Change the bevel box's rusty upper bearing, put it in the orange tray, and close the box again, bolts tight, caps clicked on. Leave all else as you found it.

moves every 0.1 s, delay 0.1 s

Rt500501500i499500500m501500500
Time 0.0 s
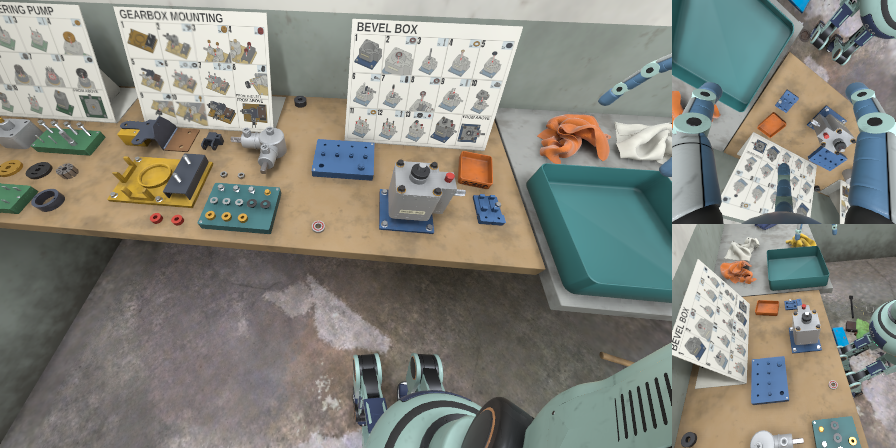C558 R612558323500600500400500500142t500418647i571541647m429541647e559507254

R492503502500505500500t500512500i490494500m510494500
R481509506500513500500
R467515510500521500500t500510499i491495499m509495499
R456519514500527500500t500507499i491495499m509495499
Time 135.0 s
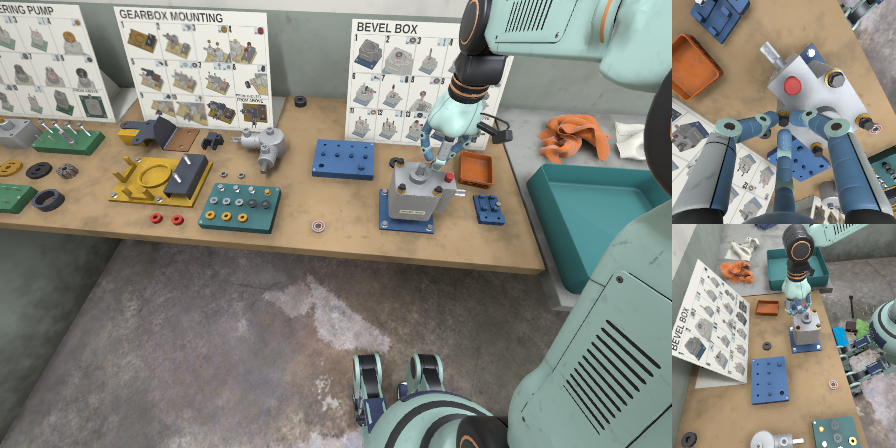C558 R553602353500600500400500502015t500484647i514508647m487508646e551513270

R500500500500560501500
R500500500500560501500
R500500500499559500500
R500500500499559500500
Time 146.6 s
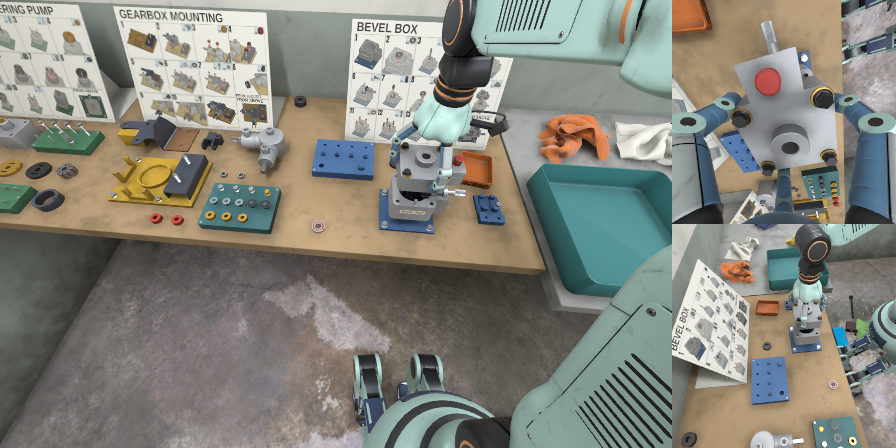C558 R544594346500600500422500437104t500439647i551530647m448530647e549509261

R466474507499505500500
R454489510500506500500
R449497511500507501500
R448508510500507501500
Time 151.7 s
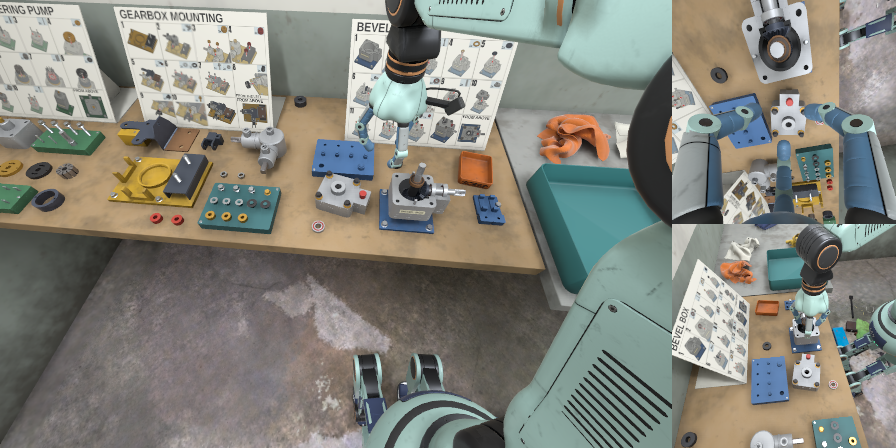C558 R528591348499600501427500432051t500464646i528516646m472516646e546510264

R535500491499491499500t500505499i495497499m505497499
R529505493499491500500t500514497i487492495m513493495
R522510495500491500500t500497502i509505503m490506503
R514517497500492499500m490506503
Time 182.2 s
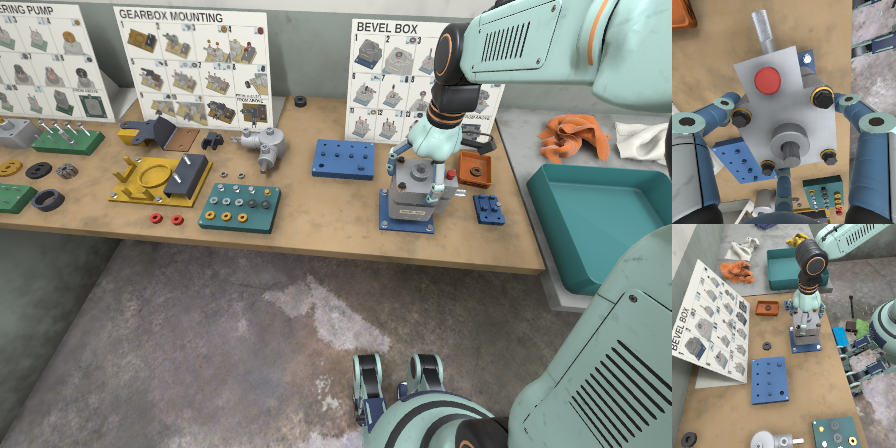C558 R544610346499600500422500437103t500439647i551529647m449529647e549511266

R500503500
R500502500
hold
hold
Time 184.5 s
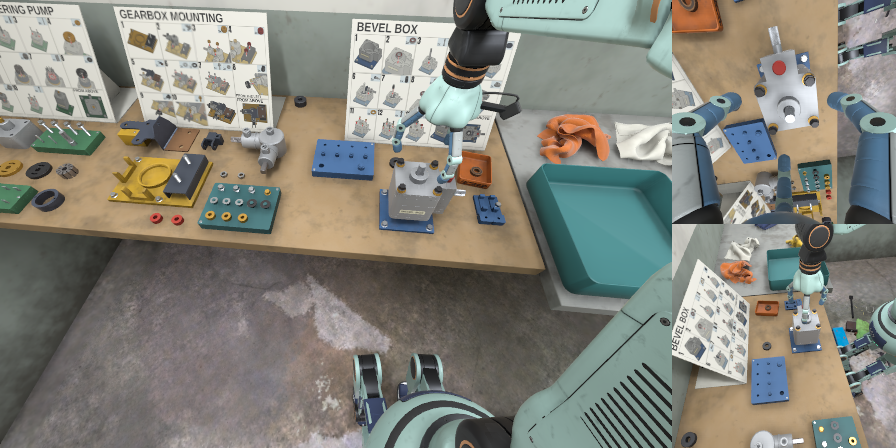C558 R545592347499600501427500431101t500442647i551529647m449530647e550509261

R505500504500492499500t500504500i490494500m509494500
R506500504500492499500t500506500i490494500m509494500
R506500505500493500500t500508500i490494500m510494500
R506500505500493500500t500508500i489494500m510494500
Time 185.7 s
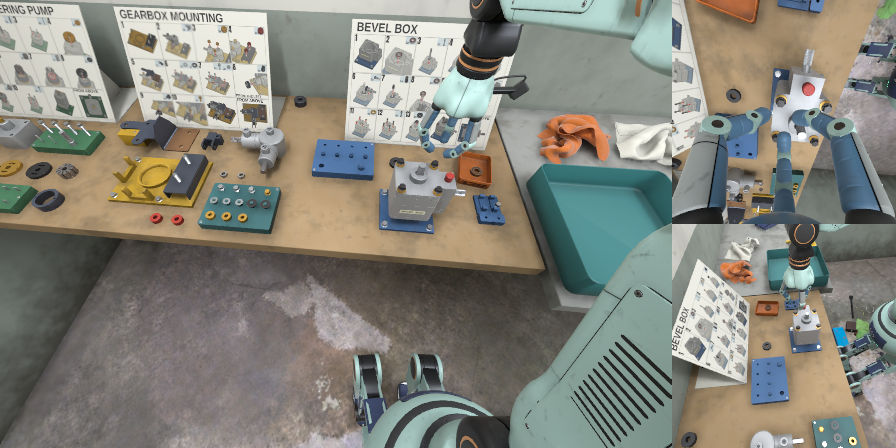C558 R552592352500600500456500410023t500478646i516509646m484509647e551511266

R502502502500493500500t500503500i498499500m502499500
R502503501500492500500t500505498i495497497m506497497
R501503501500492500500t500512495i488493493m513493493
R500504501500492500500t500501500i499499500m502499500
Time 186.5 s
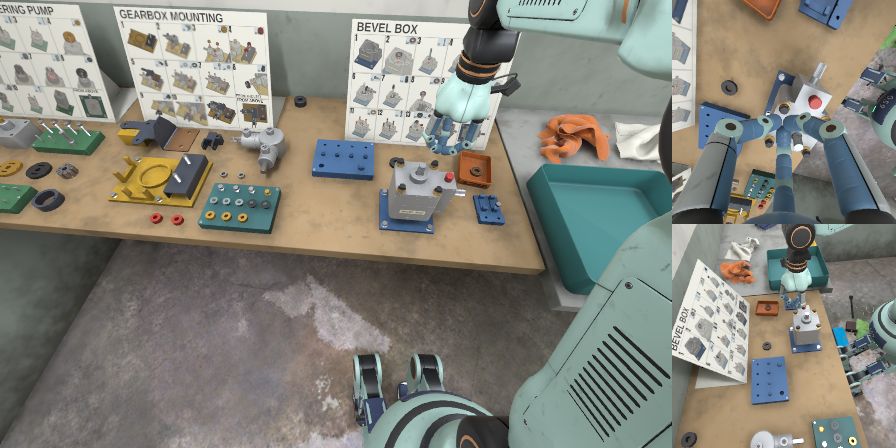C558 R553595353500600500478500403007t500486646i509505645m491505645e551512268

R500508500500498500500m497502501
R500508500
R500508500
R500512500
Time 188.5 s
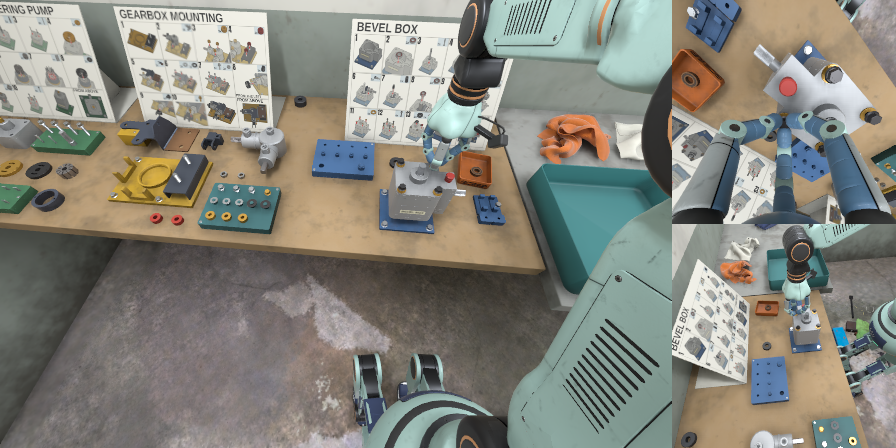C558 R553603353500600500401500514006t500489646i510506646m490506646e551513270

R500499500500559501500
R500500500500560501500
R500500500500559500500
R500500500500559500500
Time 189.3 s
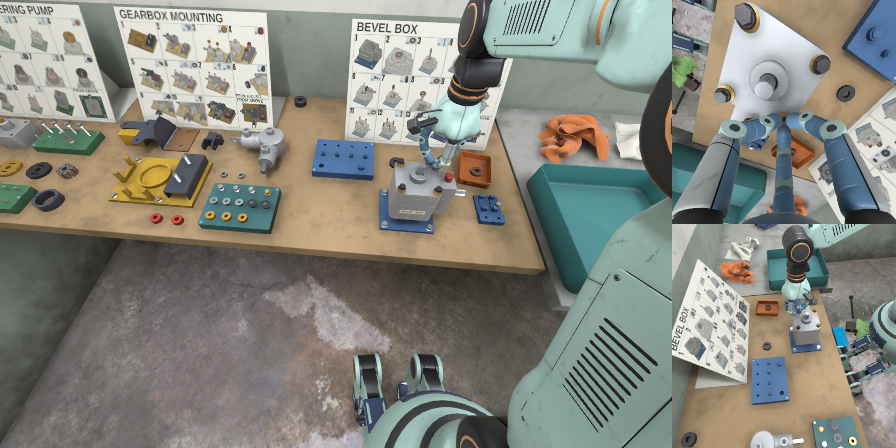C558 R553603353500600500535500594006t500489646i510506646m490505646e551513270

R500499500500559500500
R500500500500559500500
R500500500501560500500
R500500500501560500500
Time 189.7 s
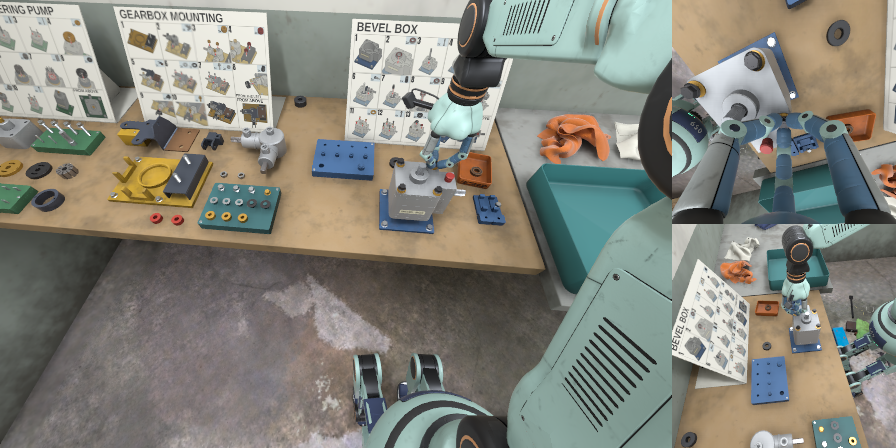C558 R553603353500600500595500532006t500489646i510506646m490505646e551513270

R500500500500560500500
R500500500500560500500
R500500500500559500500
R500499500500554500500
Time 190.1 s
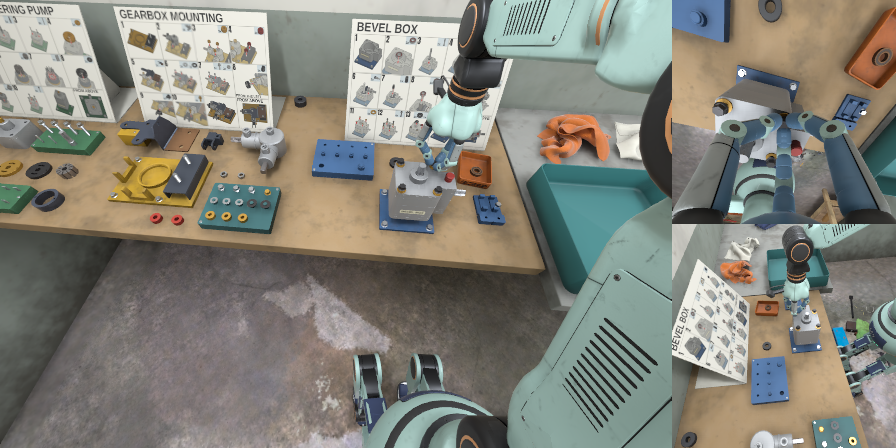C558 R553603353500600500584500446006t500489646i510506646m490505646e551513270

R500500500500535500500
hold
R500499500500502500500
hold
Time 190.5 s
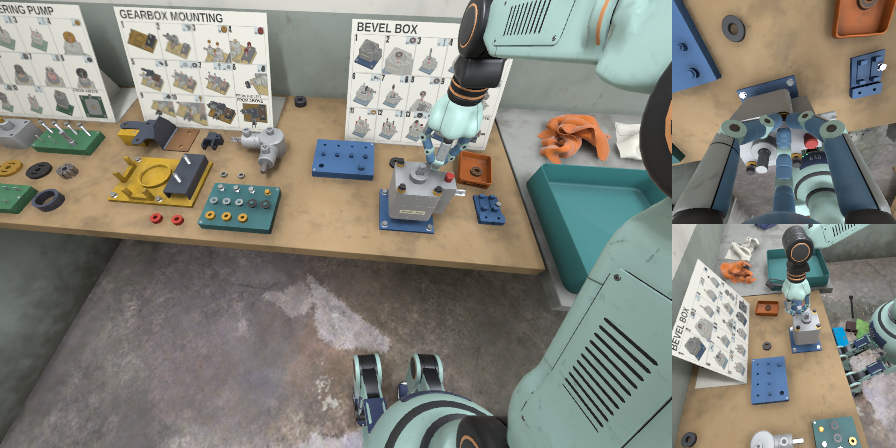C558 R553603353500600500564500423006t500489646i510506646m490505646e551513270

hold
R500499500500498500500t500509495i488494493m511493493
R500498500500492500500t500503499i496498498m504497498
R500497500500472500500t500499500i501500500m499501500
R500497500500452500500t500497500i503501500m498502500
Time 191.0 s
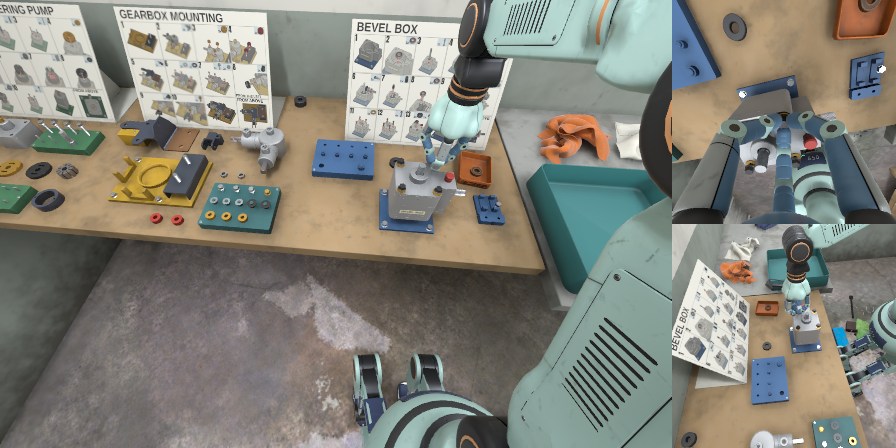C558 R553603353500600500571500430008t500488647i510507646m489505647e551513270

R500498500500443500500
R500499500500441500500
R500500500500440500500
R500500500500441500500t500499500m499500500
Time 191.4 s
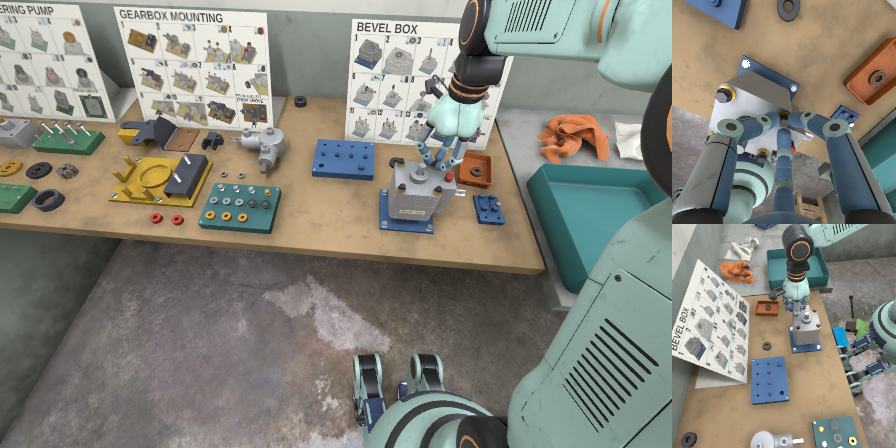C558 R553602353500600500600500508013t500485646i513507646m488507647e551513270

R500500500500440500500
R500500500500441500500i501501500m499501500
R500500500500442500500
R500500500500441500500
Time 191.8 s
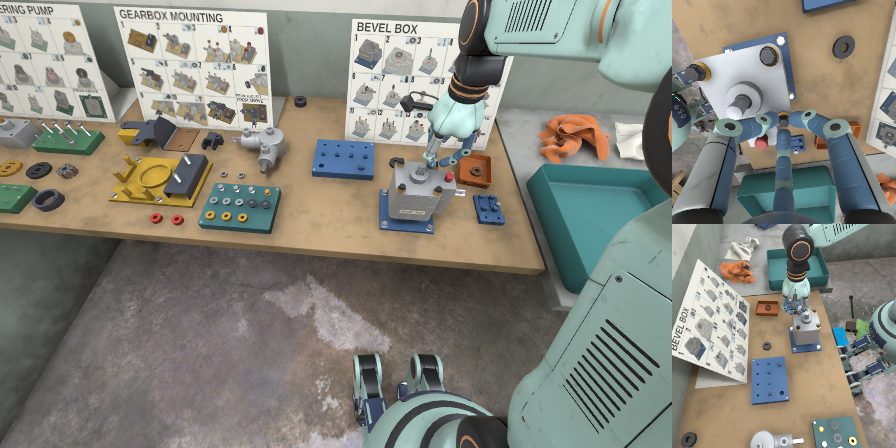C558 R553602353500600500557500582014t500485646i513508646m487508647e551513270

R500500500500440500500m499500500
R500500500500441500500
R500500500499440500500
R500500500499440500500
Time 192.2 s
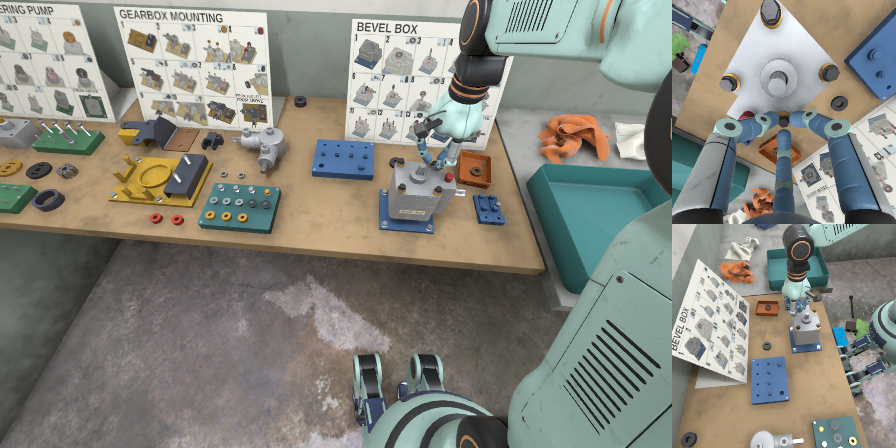C558 R553602353500600500471500596015t500485646i514508646m486508647e551513270

R500500500500441500500
R501500500501440500500
R500500500500441500500
R500500500500440499500
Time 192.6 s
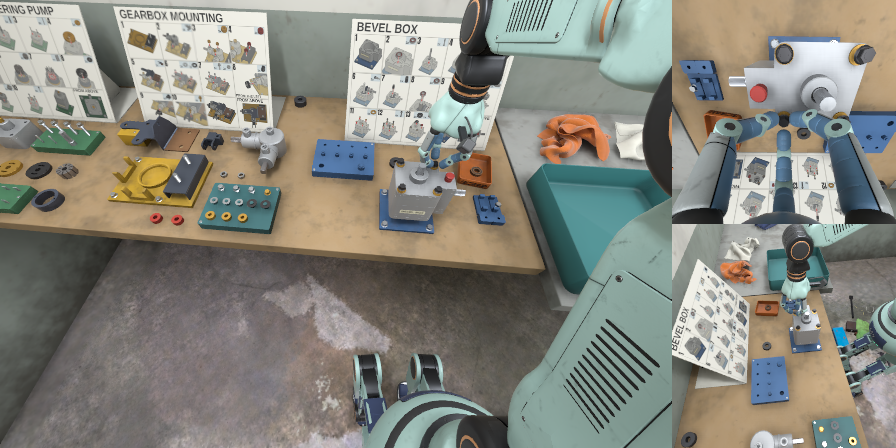C558 R553602353500600500407500538016t500485646i514508646m486508647e551513270

R500500500500441499500
R500500500500441500500
R500500500500440500500
R500501500500441500500
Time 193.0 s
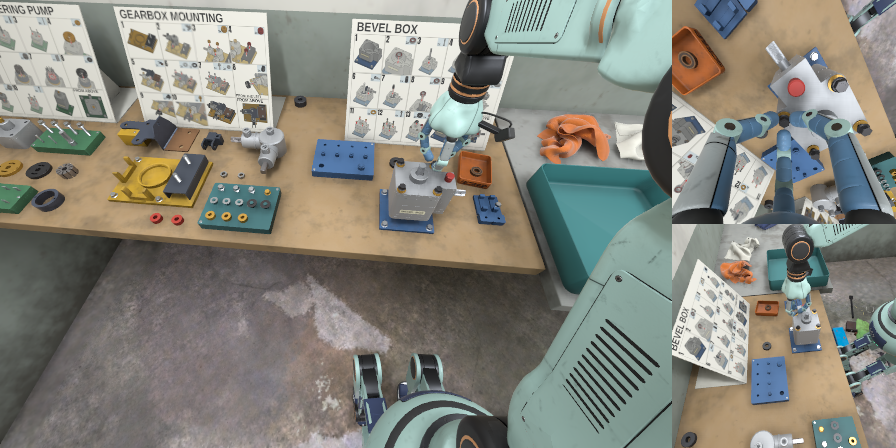C558 R553602353500600500413500452016t500485646i514508646m486508647e551513270

R500502500500441500500
R500503500500444500500
R500502500500465500500
R500501500500487500500
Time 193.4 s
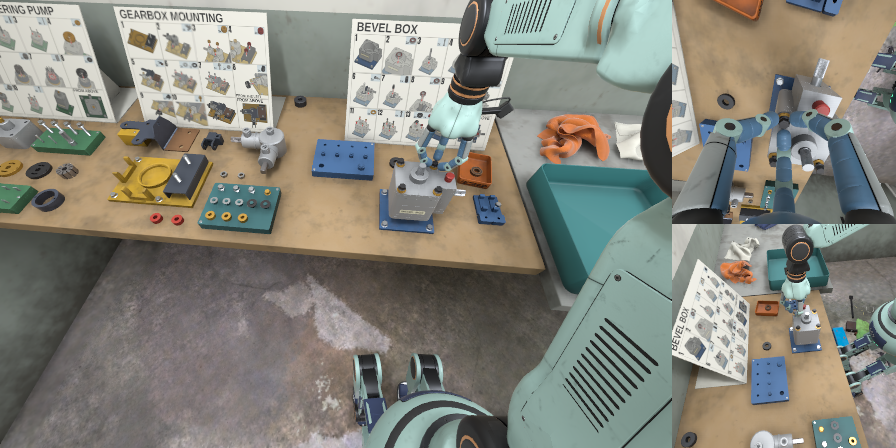C558 R553603353500600500476500403016t500485646i514508646m486508647e551513270

hold
hold
R500500499500502500500t500505500i496498500m504498500
R499500499500508500500
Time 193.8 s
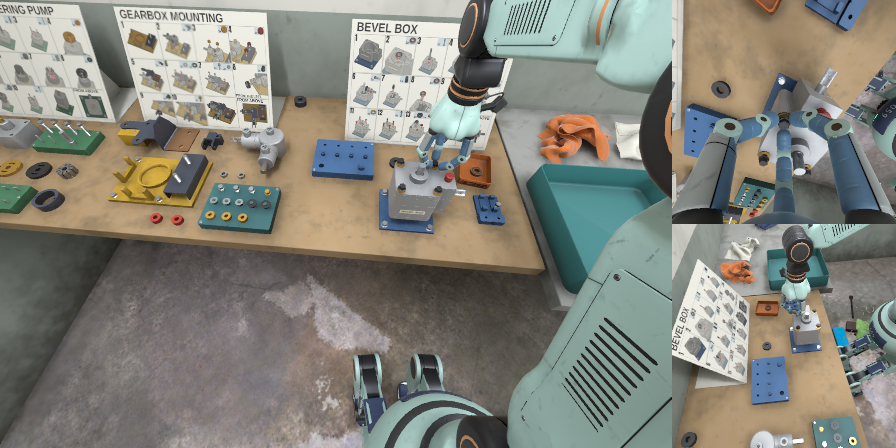C558 R553603353500600500480500402015t500485646i514508646m486508647e551513270

R499500500500528500500t500505500i496498500m504498500
R500500500500548500500t500499500i496498500m505497500
R500500500500558500500t500503498i497498498m503498498
R500500500500559500500t500508496i491495495m508494495
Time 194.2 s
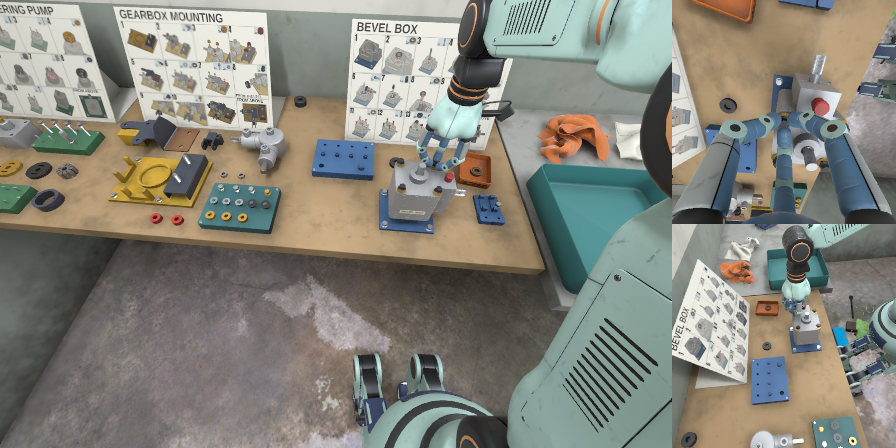C558 R553603353500600500435500424009t500487647i511506647m490506648e551513270

R500500500500559500500t500514493i486493491m514491490
R500500500500559500500t500515493i484492490m516490490
R500500500500559500500m515490490
R500499500500559500500t500513493
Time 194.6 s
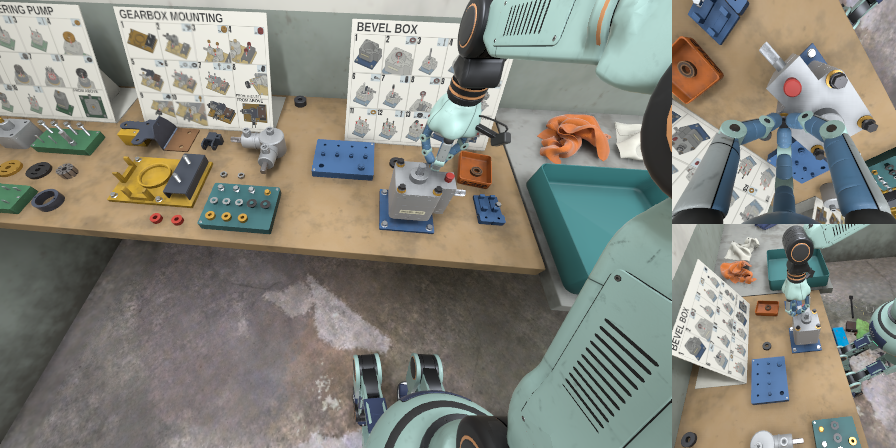C558 R553604353500600500400500502006t500489646i510506646m490506646e551513270

R500499500500560500500
R500500500500560500500
R500500500500559500500
R500499500500560500500
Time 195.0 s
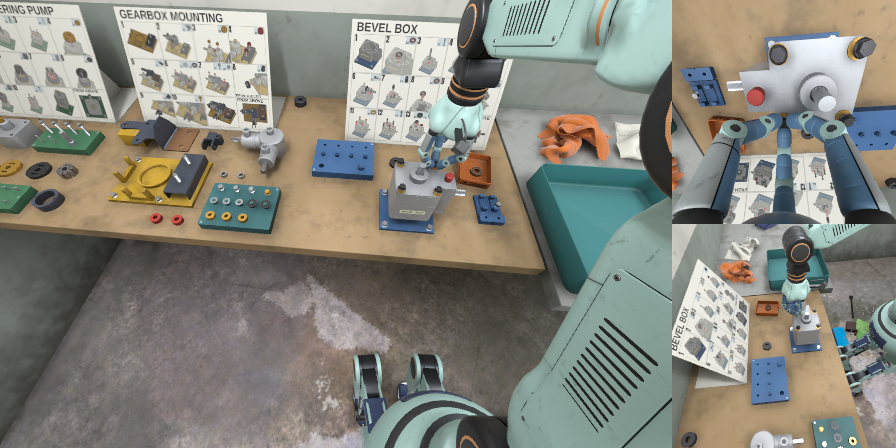C558 R553604353500600500430500572006t500489646i510506646m490506646e551513270

R500499500500560501500
R500500500501560500500
R500500500500559500500
R500499500500560500500
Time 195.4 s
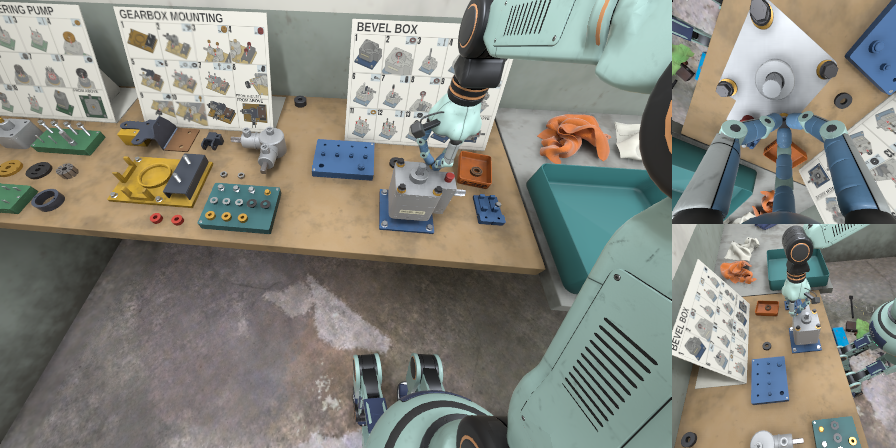C558 R553604353500600500524500597006t500489646i510506646m490506646e551513270

R500500500500559500500
R500500500500560500500
R500499500500559500500
R500499500501559500500
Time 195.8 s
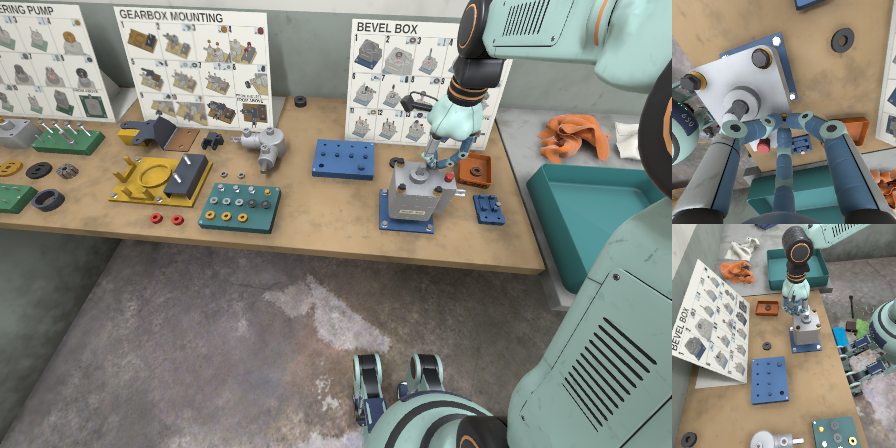C558 R553604353500600499591500542006t500489646i510506646m490506646e551513270

R500500500501559500500
R500500500500559500500
R500499500500560500500
R500499500500555500500
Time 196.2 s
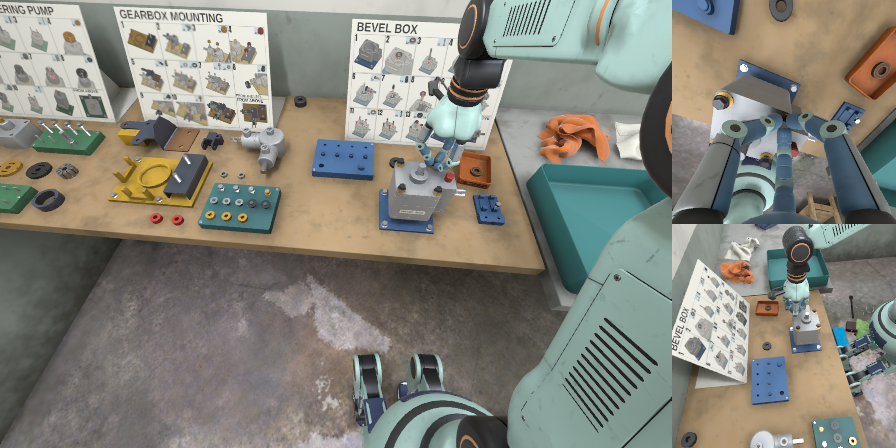C558 R553604353500600500590500456006t500489646i510506646m490506646e551513270

R500500499500535500500
hold
hold
hold
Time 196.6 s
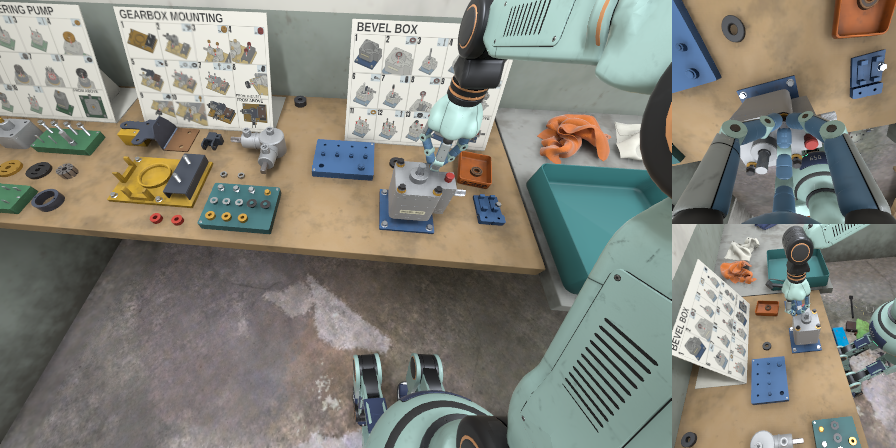C558 R553604353500600500564500423006t500489646i510506646m490506646e551513270

R500498500500498500500t500506497i492496496m508495495
R500497500500492500500t500501500i499500500m501500500
R500497500500473500500t500498500i502501500m498501500
R500497499500452500500t500497500i503501500m497502500
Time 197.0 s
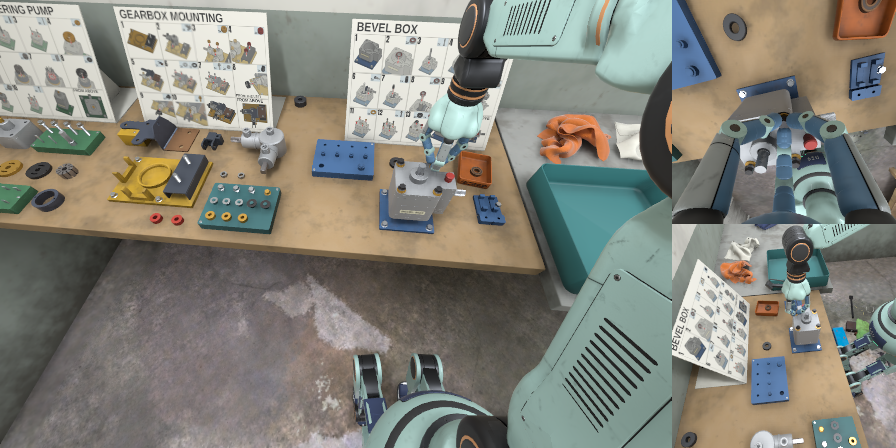C558 R553603353500600500572500430009t500488647i511507647m489506647e551513270

R500498499500443500500i502501499m498501499
R500500500500441500500
R500500500500440500500
R500500500500441500500
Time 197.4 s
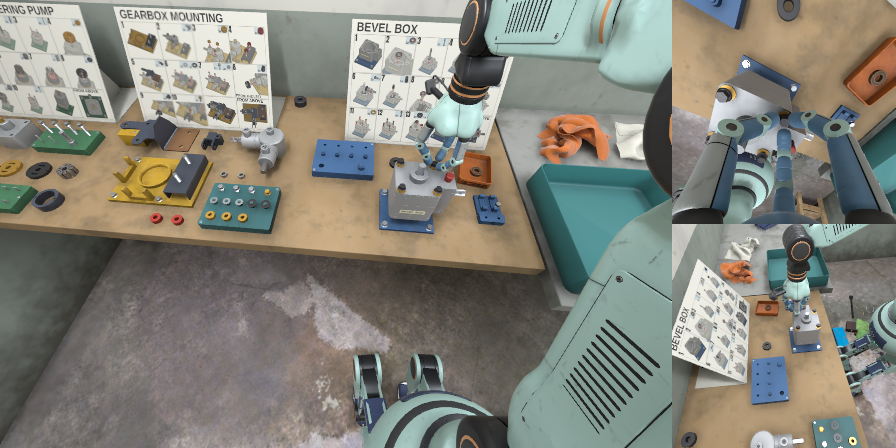C558 R553603353500600500600500508014t500485647i513508646m487508646e551513270

R500500500500441500500t500499500i501500501
R500500500500440500500
R500500500500440500500
R500500500500440500500
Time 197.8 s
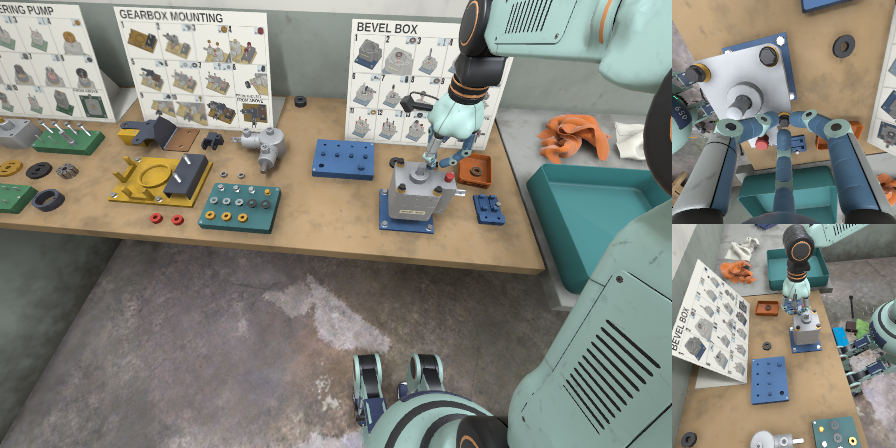C558 R553603353500600500566500575015t500484647i514508647m487508646e551513270

R500500500500440500500
R500500500500441500500
R500500500500441500500
R500500500500441499500
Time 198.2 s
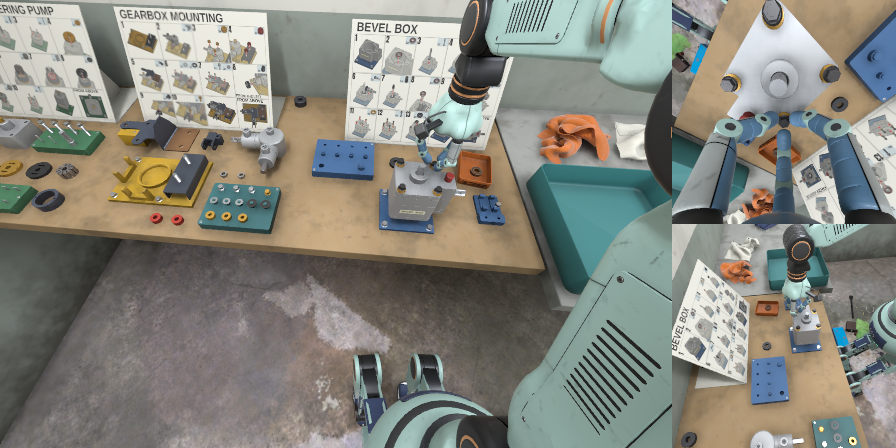C558 R553603353500600500482500598015t500484647i514508647m487508646e551513270

R500500500500441499500
R500500500500441500500
R500500500500440500500
R500500500500441500500
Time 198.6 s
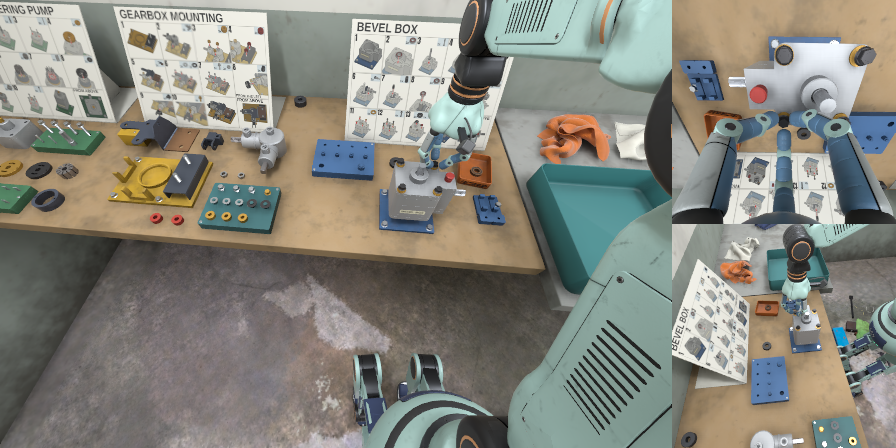C558 R553603353500600500407500537015t500484647i514508647m487508646e551513270

R500500500500441499500
R500500500500440499500
R500500500500441500500
R500501500500441500500
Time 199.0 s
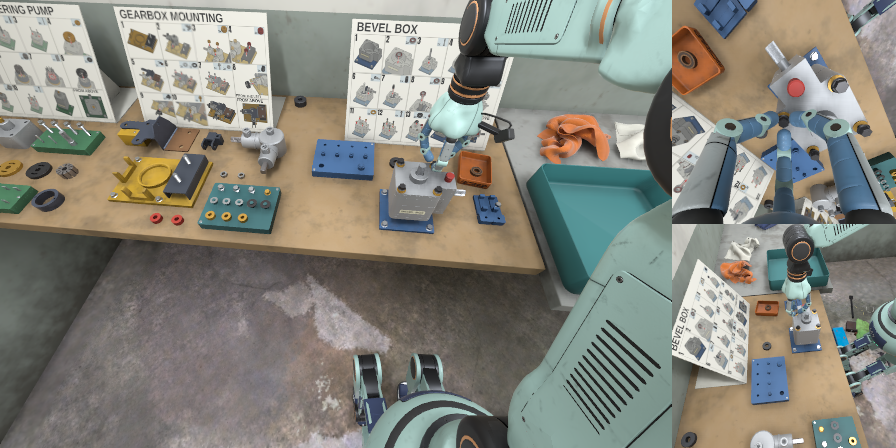C558 R553603353500600500413500451015t500484647i514508647m487508646e551513270

R500502500500441500500
R500503500500444500500
R500502500500466500500
hold
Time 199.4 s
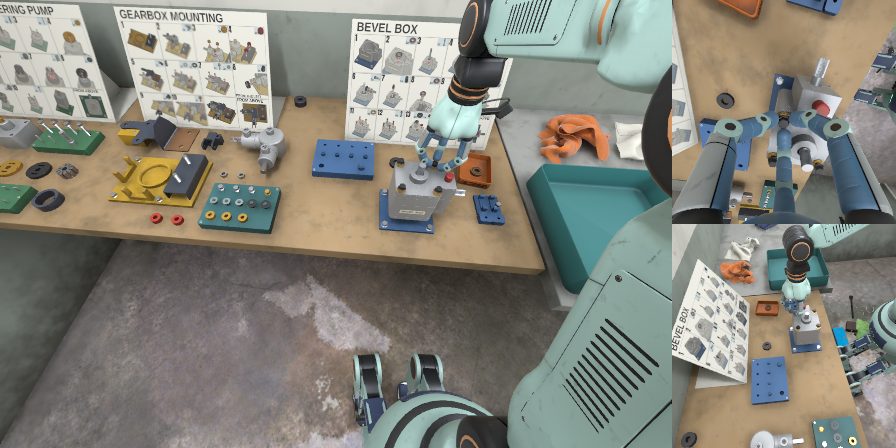C558 R553604353500600500476500403015t500484647i514508647m487508646e551513270

hold
R500500500500500500500
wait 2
R500500500500502500500t500506500i496497500m503498501
R500500500500508500500
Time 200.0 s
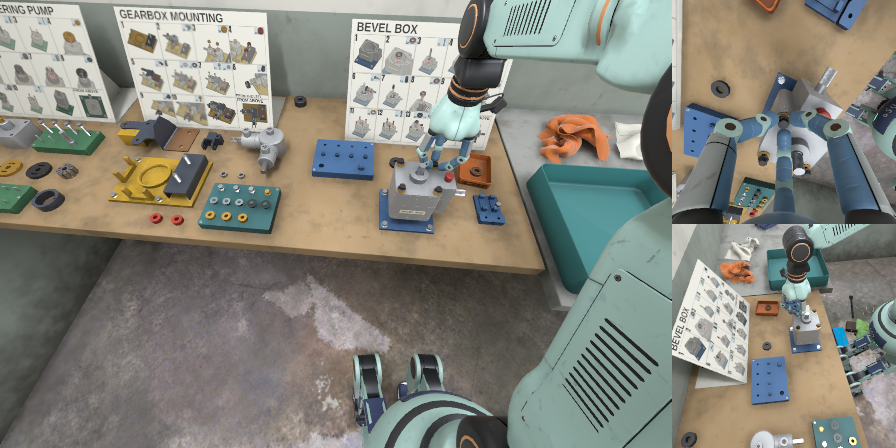C558 R553604353500600500480500402015t500484647i514508647m487508646e551513270

R500500501500528500500t500506500i495497500m504498500
R500500500500548500500t500500499i499500500m505497500
R500500499500557500500t500505497i494497497m505497497
R500501500500559500500t500510495i488494493m510493493
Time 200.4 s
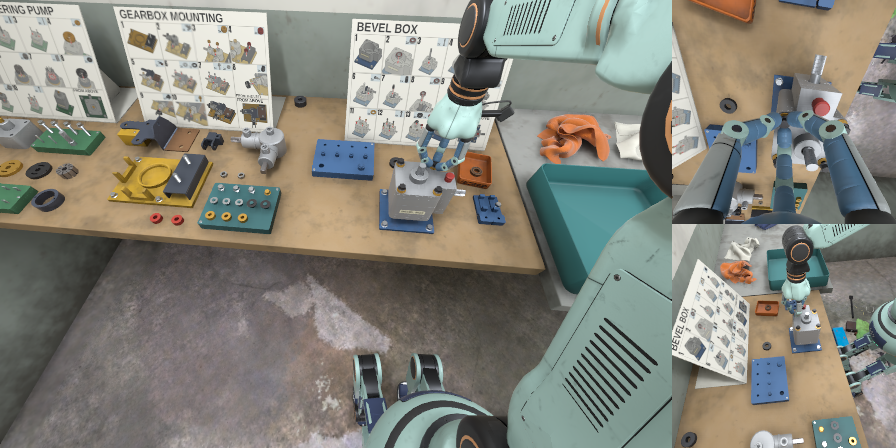C558 R553603353500600500435500424009t500487648i512506648m490506648e551513270

R500501500500559500500t500515492i483491489m516490489
R500500500500559500500t500515492i483491489m516490489
R500500500500560500500
R500499500500559500500t500514493
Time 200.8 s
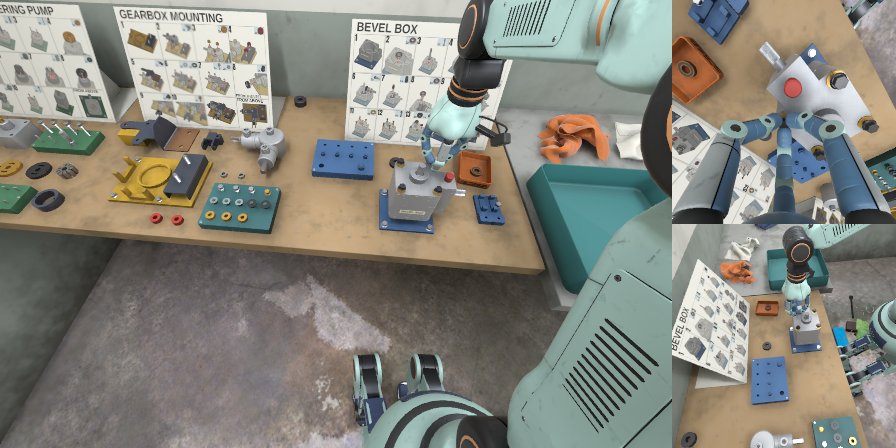C558 R553604353500600500400500503006t500489647i510505646m490506647e551513270

R500499500500559500500
R500500500500559500500
R499500500500559501500
R499499500500560501500
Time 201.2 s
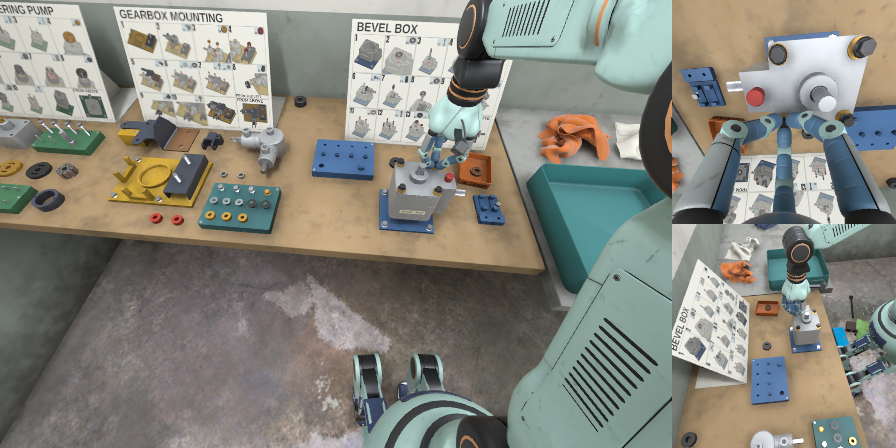C558 R553604353501600500431500572006t500489647i510505646m491506646e551513270

R500500500500559500500
R500500500500560500500
R500499500500560500500
R500500500500560500500
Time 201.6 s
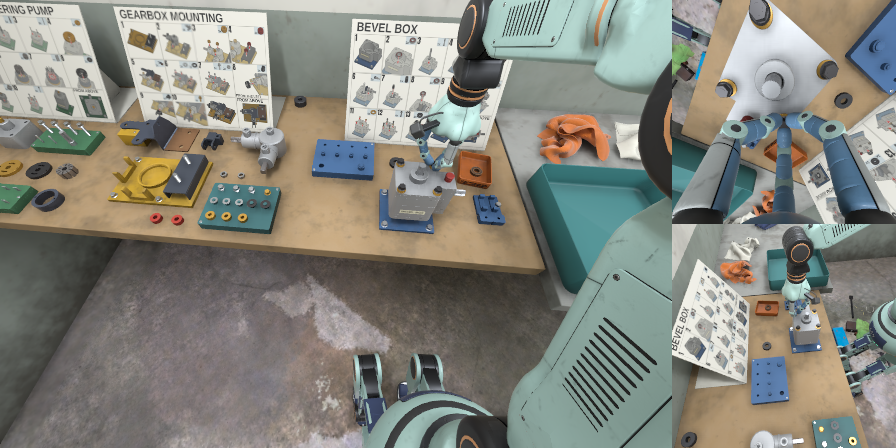C558 R553604353500600500524500597006t500489647i510505646m490506646e551513270

R500500500500559500500
R500499500500560500500
R500500500500560500500
R500500500501560500500
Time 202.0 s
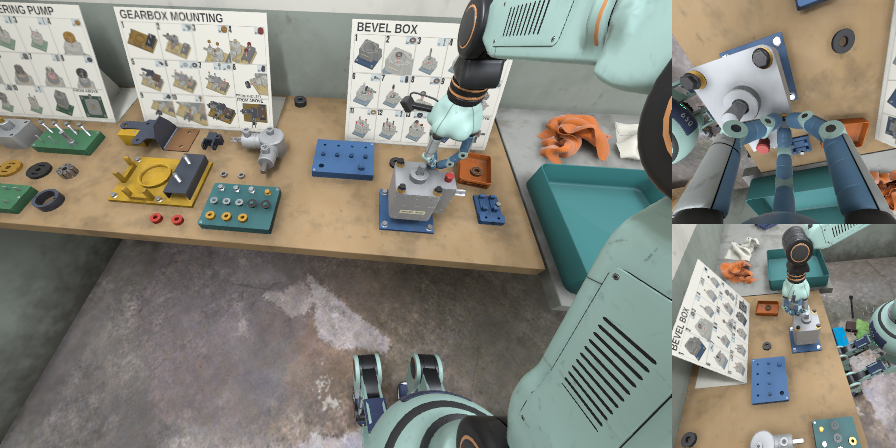C558 R553604353500600499590500543006t500489647i510505646m490506646e551513270

R500499500501560500500
R500499500500559500500
R500500500500560500500
R500500500500556500500
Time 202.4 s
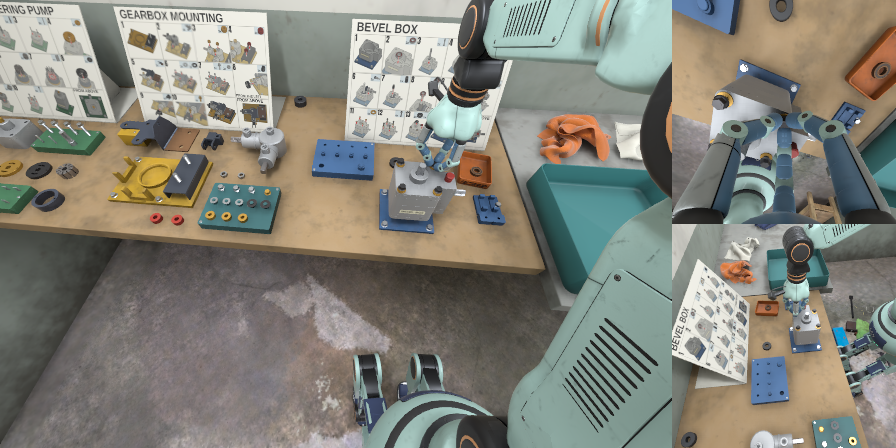C558 R553604353500600500590500456006t500489647i510505646m490506646e551513270

R500499500500534500500
R500499500500512500500
Rt500512494i486492491m513490491
Rt500510495i488494493m510491493
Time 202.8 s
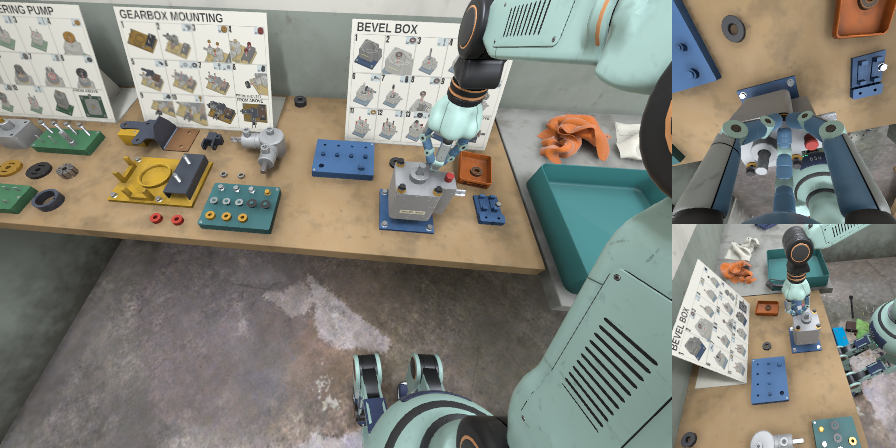C558 R553604353500600500564500423006t500489647i510505646m491506646e551513270

hold
Rm511492493
Ri488493493
hold
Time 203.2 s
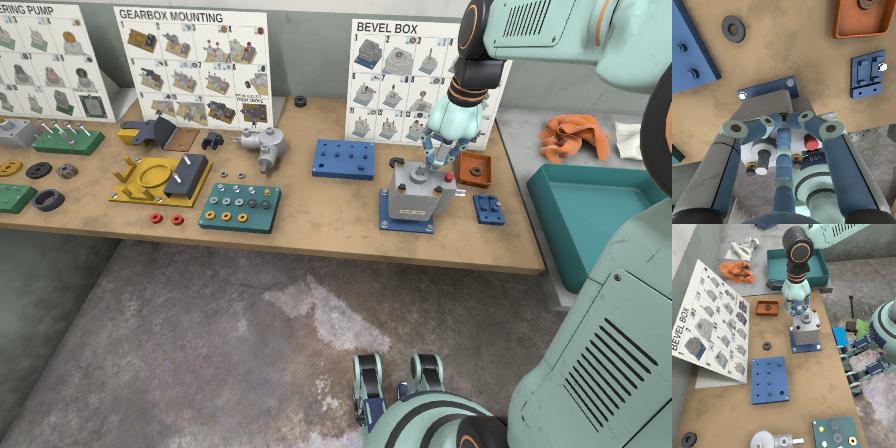C558 R553604353500600500564500423007t500489647i510506646m490506647e551513270

hold
R500498500500498500500t500505498i494496497m506496497
R500497500500492500500t500501500i499500500m501500500
R500497500500473500500t500498500i502501500m498501500
R500497499500453500500t500496499i503502499m497502499
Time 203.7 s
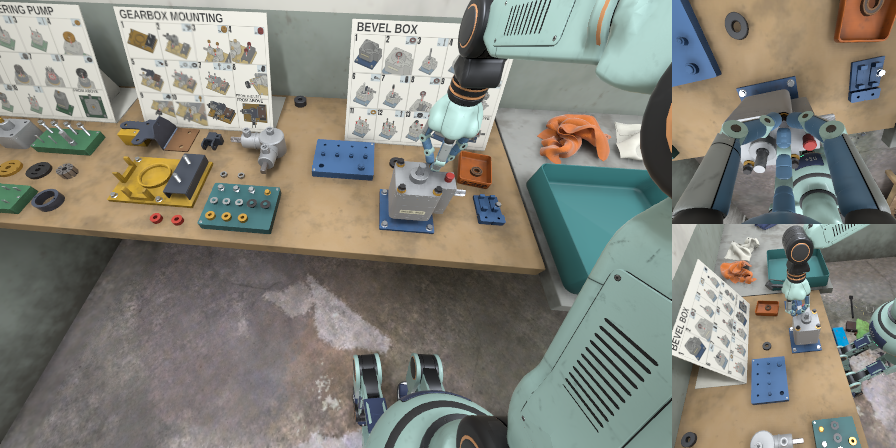C558 R553603353500600500571500430009t500488648i511507647m489506647e551513270

R500498499500442500500i503501499
R500500500500440500500
R500500500500441500500
R500500500500440500500
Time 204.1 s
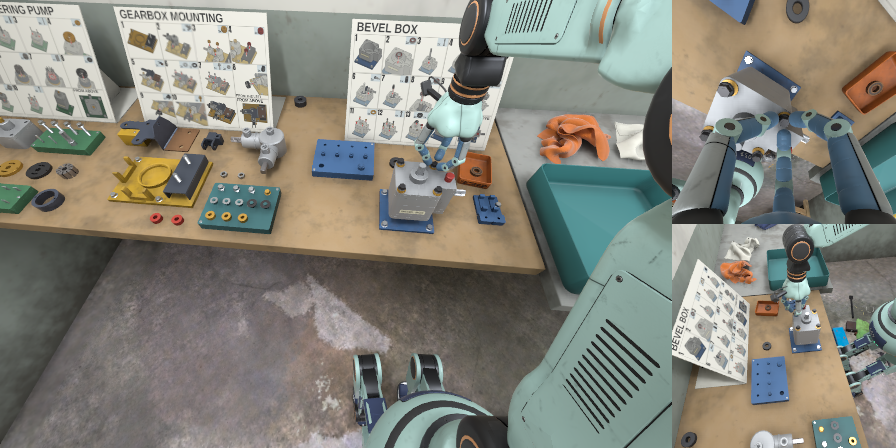C558 R553603353500600500598500519016t500484646i514508646m486508646e551513270

R500500500500441500500
R500500500500440500500
R500500500500440500500
R500500500500441500500
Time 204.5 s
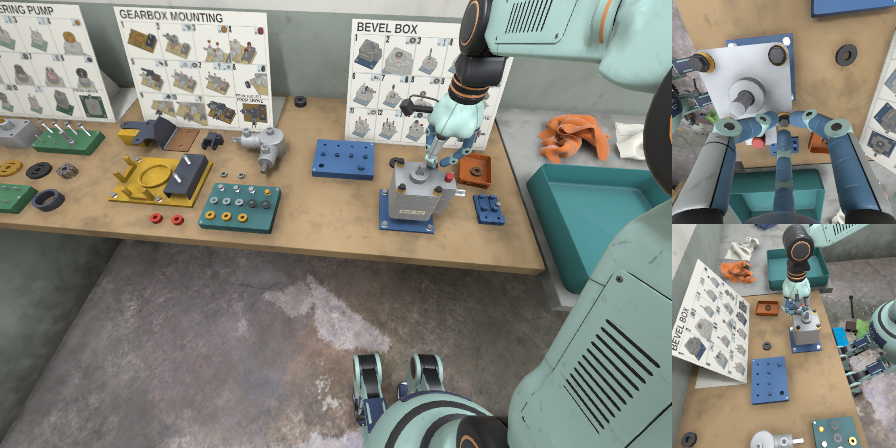C558 R553603353500600500556500583016t500484646i514508646m486508646e551513270

R500500500500441499500
R500500500500440499500
R500500500500441500500
R500500500499441500500
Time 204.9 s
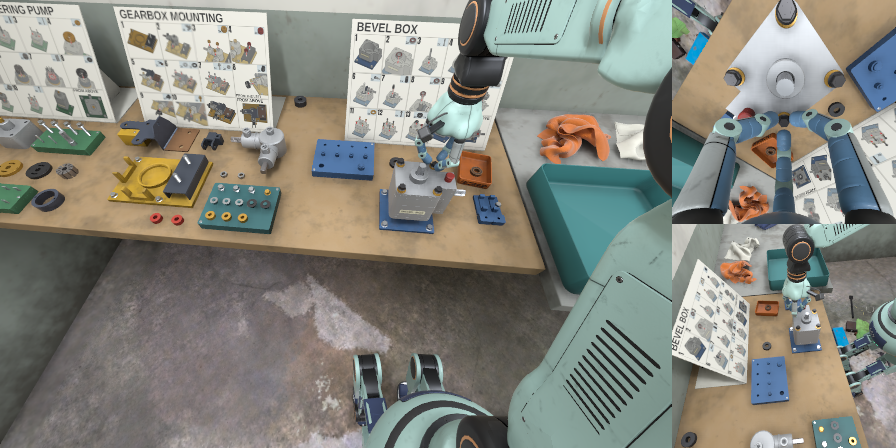C558 R553603353500600500471500596016t500484646i514508646m486508646e551513270

R500500500500440500500
R500500500500441500500
R500500500500442500500
R500500500500441500500
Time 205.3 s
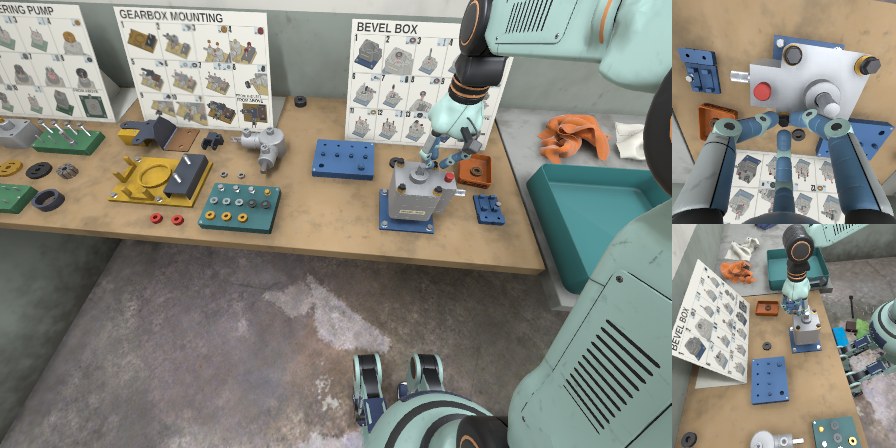C558 R553603353500600500404500527016t500484646i514508646m486508646e551513270

R500500500500441500500
R500500500500440499500
R500500500500440499500
R500500500500440500500
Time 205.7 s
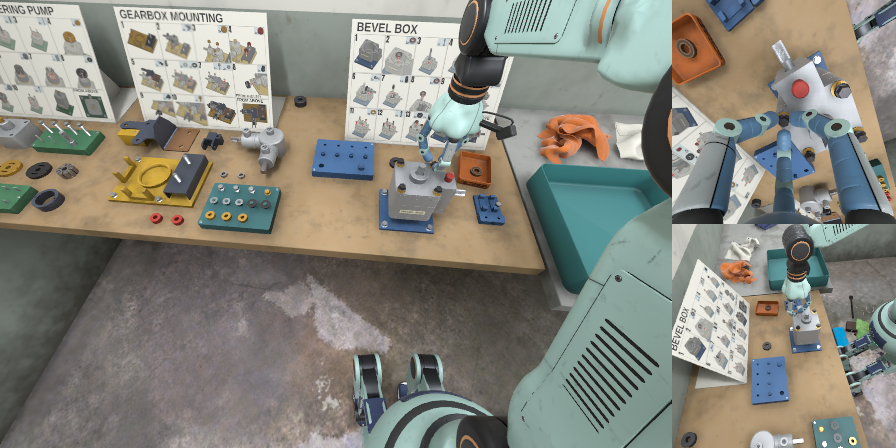C558 R553603353500600500419500442016t500484646i514508646m486508646e551513270

R500502500500441500500
R500503500500445500500
R500502500500465500500
R500501500
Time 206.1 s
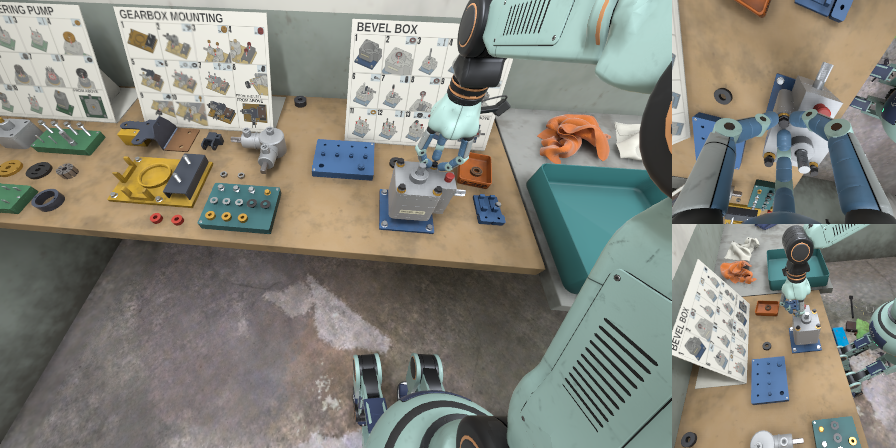C558 R553603353500600500476500403016t500484646i514508646m486508646e551513270

hold
R500500500500500500500
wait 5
R500501500
hold
hold
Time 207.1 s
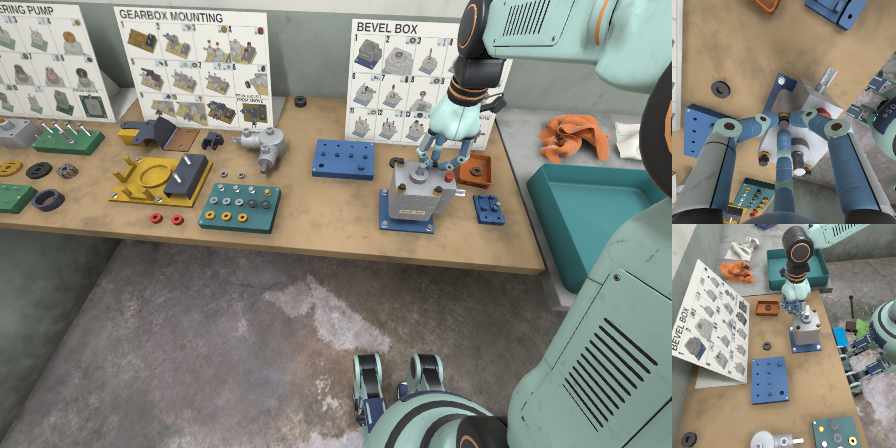C558 R553604353500600500481500402016t500484646i514508646m486508646e551513270

hold
R500500500500502500500t500505500i496498500m504498500
R500500500500508500500
R499500500500527500500t500505500m504498500
